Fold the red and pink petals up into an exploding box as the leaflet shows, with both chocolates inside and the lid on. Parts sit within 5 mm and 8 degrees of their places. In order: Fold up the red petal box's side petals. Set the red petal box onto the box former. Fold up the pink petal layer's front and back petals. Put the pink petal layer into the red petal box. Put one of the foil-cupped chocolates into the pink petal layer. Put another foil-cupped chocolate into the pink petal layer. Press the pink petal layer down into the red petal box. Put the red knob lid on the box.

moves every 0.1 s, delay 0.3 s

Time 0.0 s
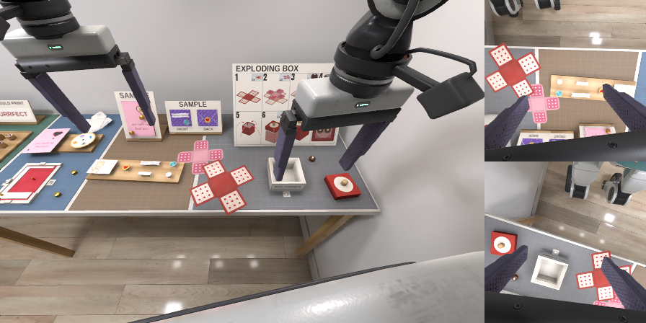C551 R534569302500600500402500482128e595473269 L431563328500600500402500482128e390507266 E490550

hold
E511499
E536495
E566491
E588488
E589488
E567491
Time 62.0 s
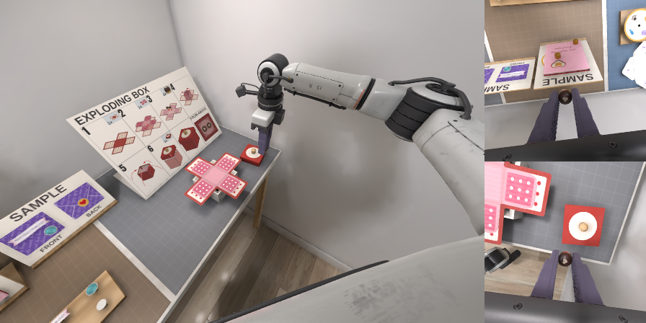C548 R518609362500600500547500588023e579543317 L347575266495600501449499414023e367532196 E484548

L554515530500496499500
L555514531500496498500
L554514530500496499500e503486538
L554514529501496499500
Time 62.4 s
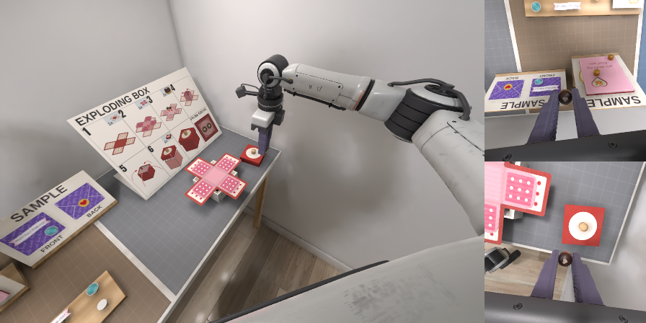C548 R518610362500600500547500588023e579543317 L373582280496600501454499411023e366529206 E484548

L554513530501496499500
L554513530501496499500
L553514530501496499500e516491548
L553514530500496499500
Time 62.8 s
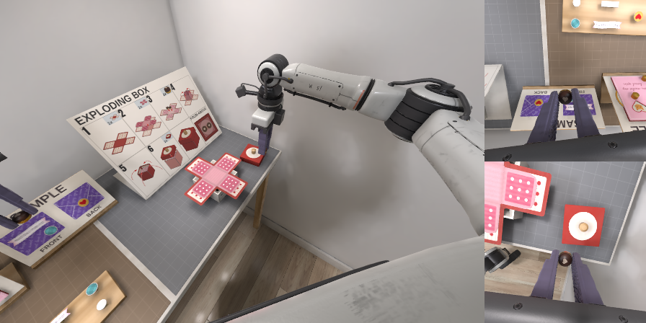C548 R518609362500600500547500588023e579543317 L394587291496600501459499409023e369523224 E484548

L553513530500496499500
L554513530501496499500
L553513529501496499500
L553513529501496500500e536501544
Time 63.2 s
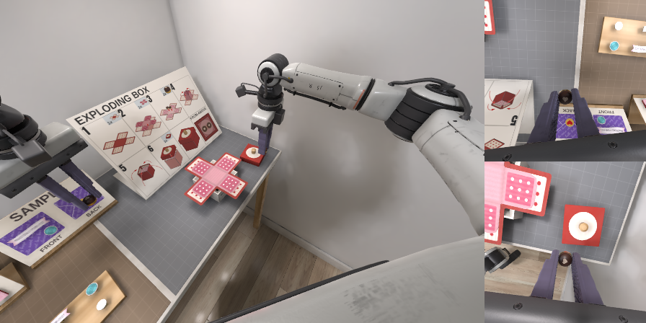C548 R518609362500600500547500588023e579543317 L420593306496600500466499406023e377520246 E484548

L553513530501497500500e540500541
L553513530501498499500
L552513529501498499500
L552513529501498500500
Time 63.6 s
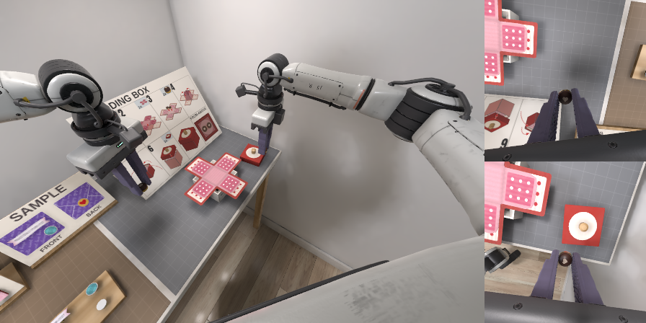C548 R518609362500600500547500588023e579543317 L443599319496600500471499404023e393521266 E484548

L549512528
L543511525
L531510519
L519508512
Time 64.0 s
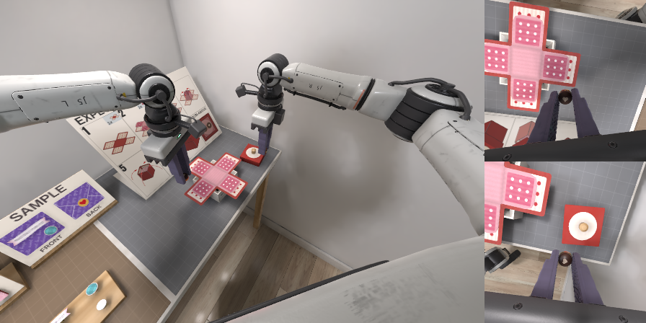C548 R518609362500600500547500588023e579543317 L466605331496600500474499404023e414525280 E484548

L508505506
hold
hold
hold
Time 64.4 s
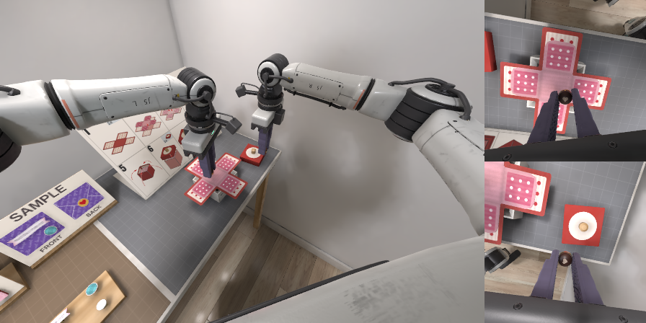C548 R518609362500600500547500588023e579543317 L475608337496600501474500404023e425529284 E484548

hold
hold
L499506501500506500500
L498513501500512500500
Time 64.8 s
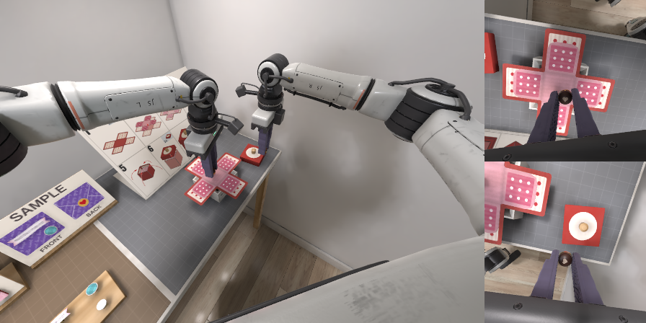C548 R518609362500600500547500588023e579543317 L475608337496600501473500404023e425529284 E484548

L498518501500509500500
L500518501
L501512500
L500505500500500500510
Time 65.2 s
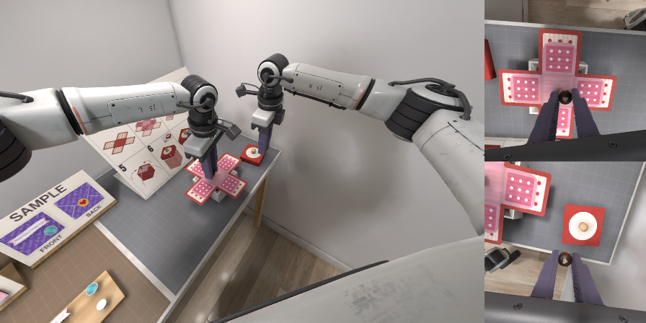C548 R518609362500600500547500588023e579543317 L475613337497600501463500407023e425531284 E484548

hold
hold
hold
hold
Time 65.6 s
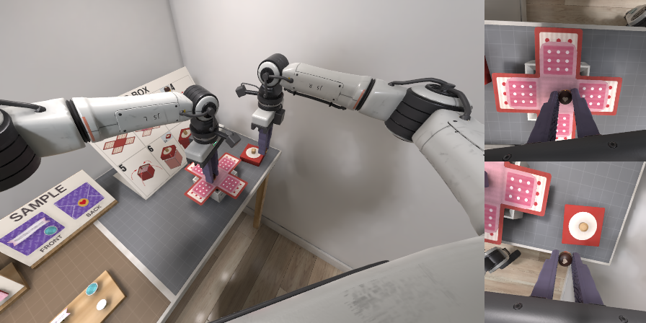C548 R518609362500600500547500588023e579543317 L475616337497600501463500407023e425533284 E484548

hold
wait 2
R487498494500495500500 L499486499
R475496488500488500500 L496475496
R469494485500477500500 L484476482
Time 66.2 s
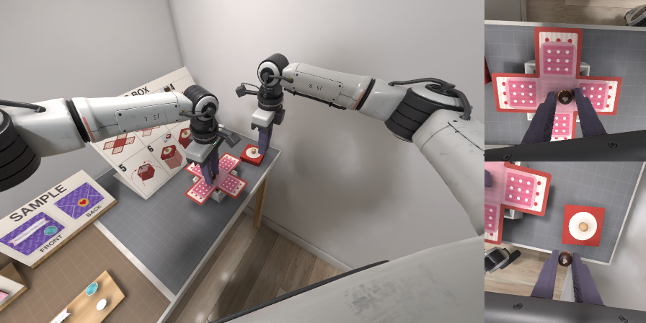C548 R518609362500600500547500588023e579543317 L475616337497600501463500407033e425533284 E484548

R469494486500467500500 L472486467500500499500
R471495486500461500500 L465494459499500498500
R473495487500460500500 L463500456e449491472
R475495488500460501500 L462503455499500499500e454493470
